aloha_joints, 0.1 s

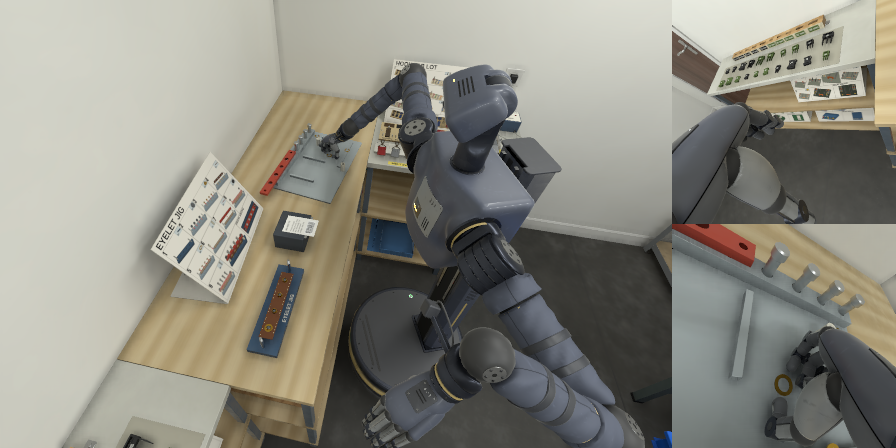R joints 63 108 -113 97 30 -22 93, 262 -689 4, 0 0 -100, 63 -77 0, 19, tips 16 23 107, 17 71 107, 6 43 74, -10 40 66, -21 39 59. L joints 127 111 -91 136 -98 94 -144, 327 442 316, 0 0 -100, -97 -26 0, 96, tips 15 12 123, 21 -106 124, 4 -106 125, -13 -107 122, -28 -104 102. Torso joints 698. Base. Camera 475 560 990, -13 -64 -76, -98 17 2
[2.219, 1.940, -1.580, 2.368, -1.711, 1.647, -2.511, 1.00, 0.015, 0.012, 0.123, 0.021, -0.106, 0.124, 0.004, -0.106, 0.125, -0.013, -0.107, 0.122, -0.028, -0.104, 0.102, 1.108, 1.890, -1.969, 1.687, 0.520, -0.388, 1.618, 0.20, 0.016, 0.023, 0.107, 0.017, 0.071, 0.107, 0.006, 0.043, 0.074, -0.010, 0.040, 0.066, -0.021, 0.039, 0.059, 0.698, 0.000, 0.000, 0.000]

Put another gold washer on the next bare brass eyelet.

[2.219, 1.939, -1.580, 2.368, -1.711, 1.647, -2.510, 1.00, 0.015, 0.012, 0.123, 0.021, -0.106, 0.124, 0.004, -0.106, 0.125, -0.013, -0.107, 0.122, -0.028, -0.104, 0.102, 1.109, 1.889, -1.970, 1.686, 0.519, -0.388, 1.619, 0.18, 0.017, 0.026, 0.107, 0.017, 0.068, 0.108, 0.006, 0.044, 0.074, -0.010, 0.040, 0.066, -0.021, 0.039, 0.059, 0.698, 0.000, 0.000, 0.000]
